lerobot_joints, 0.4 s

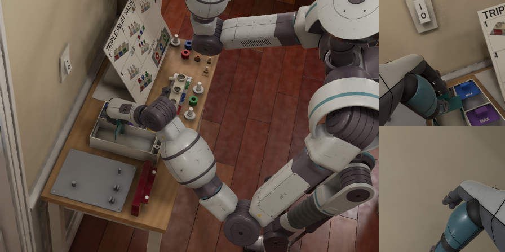R joints 73 14 -13 127 13 -88 102, 721 -100 657, 69 72 -9, 72 -69 7, 119, tips 21 -14 152, 30 130 154, 6 130 155. L joints 43 16 -20 114 25 -82 28, 711 40 131, 8 -32 -94, -98 14 -13, 6, tips 21 -44 153, 34 -70 154, 9 -70 154. Torso joints 510. Camera 574 1358 1775, -5 -63 -78, -99 -8 12
{"right_j1.pos": 73.4, "right_j2.pos": 14.1, "right_j3.pos": -12.9, "right_j4.pos": 127.3, "right_j5.pos": 12.9, "right_j6.pos": -88.3, "right_j7.pos": 102.0, "right_grip.pos": 100, "right_thumb_x.pos": 21.3, "right_thumb_y.pos": -13.6, "right_thumb_z.pos": 151.9, "right_index_x.pos": 29.9, "right_index_y.pos": 129.6, "right_index_z.pos": 153.6, "right_middle_x.pos": 5.7, "right_middle_y.pos": 130.3, "right_middle_z.pos": 154.5, "left_j1.pos": 43.3, "left_j2.pos": 15.5, "left_j3.pos": -20.4, "left_j4.pos": 114.3, "left_j5.pos": 25.2, "left_j6.pos": -82.0, "left_j7.pos": 28.1, "left_grip.pos": 5, "left_thumb_x.pos": 21.4, "left_thumb_y.pos": -43.7, "left_thumb_z.pos": 152.8, "left_index_x.pos": 34.0, "left_index_y.pos": -70.3, "left_index_z.pos": 154.4, "left_middle_x.pos": 8.6, "left_middle_y.pos": -70.2, "left_middle_z.pos": 154.1, "t1.pos": 509.9}

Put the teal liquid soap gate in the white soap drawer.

{"right_j1.pos": 73.4, "right_j2.pos": 14.1, "right_j3.pos": -12.9, "right_j4.pos": 127.3, "right_j5.pos": 12.9, "right_j6.pos": -88.3, "right_j7.pos": 102.0, "right_grip.pos": 100, "right_thumb_x.pos": 21.2, "right_thumb_y.pos": -13.5, "right_thumb_z.pos": 151.9, "right_index_x.pos": 30.0, "right_index_y.pos": 129.5, "right_index_z.pos": 153.6, "right_middle_x.pos": 5.7, "right_middle_y.pos": 130.2, "right_middle_z.pos": 154.5, "left_j1.pos": 42.4, "left_j2.pos": 15.7, "left_j3.pos": -20.4, "left_j4.pos": 114.3, "left_j5.pos": 24.6, "left_j6.pos": -81.2, "left_j7.pos": 28.2, "left_grip.pos": 0, "left_thumb_x.pos": 24.3, "left_thumb_y.pos": -66.7, "left_thumb_z.pos": 144.1, "left_index_x.pos": 31.6, "left_index_y.pos": -58.4, "left_index_z.pos": 149.8, "left_middle_x.pos": 8.0, "left_middle_y.pos": -61.2, "left_middle_z.pos": 149.7, "t1.pos": 509.9}
